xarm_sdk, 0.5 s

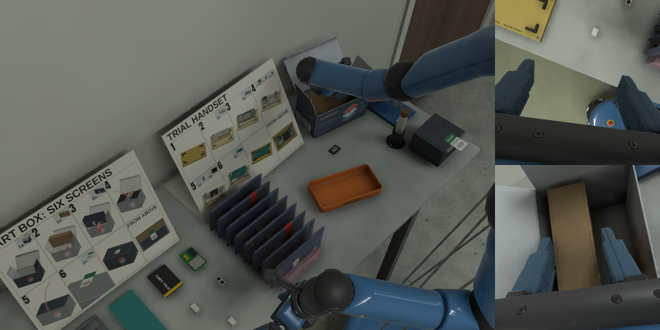R 473 -550 104, -31 -58 -75, -76 63 -17, 53. L 419 292 230, 47 0 -88, -26 -96 -14, 94. Base. Camera 311 774 1390, 20 -58 -79, -94 -33 0
right.set_servo_cartesian([472.5, -549.5, 103.6, -167.3, -39.6, -137.6])
right.set_gripper_position(483)
left.set_servo_cartesian([419.1, 291.9, 229.7, -170.9, -26.9, -19.3])
left.set_gripper_position(850)
base.move(0.0, 0.0, 0.0)

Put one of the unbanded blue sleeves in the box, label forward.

right.set_servo_cartesian([472.6, -549.5, 113.2, -167.2, -39.5, -137.7])
right.set_gripper_position(469)
left.set_servo_cartesian([418.8, 292.2, 229.8, -170.9, -26.9, -19.3])
base.move(-0.1, -0.1, 0.0)
